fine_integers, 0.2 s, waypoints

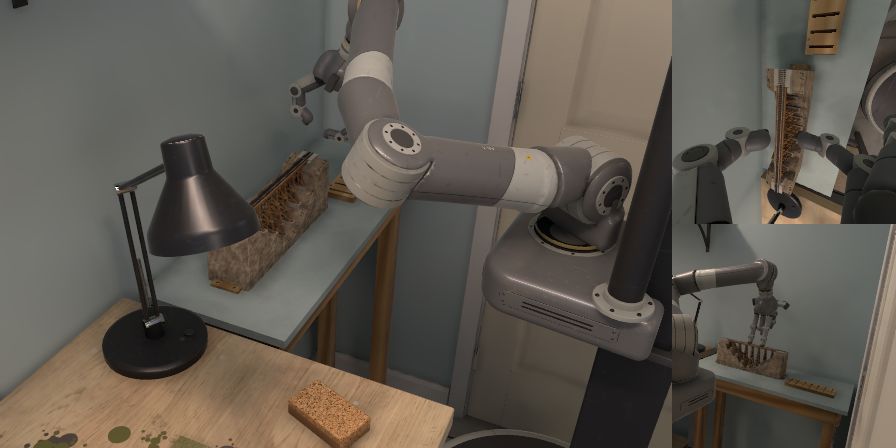R 584 -3 1086, 40 5 -91, -91 -11 -40, 32, tips 0 -29 158, 30 124 157, 0 27 161, -30 122 159. Base. Camera -121 1131 1686, 43 -74 -52, -86 -51 3
58412,-268,108645,-20984,18607,-3925,3238,0,-2880,15785,3034,12437,15672,0,2687,16063,-3034,12250,15902,0,0,0

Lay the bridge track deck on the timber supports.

done
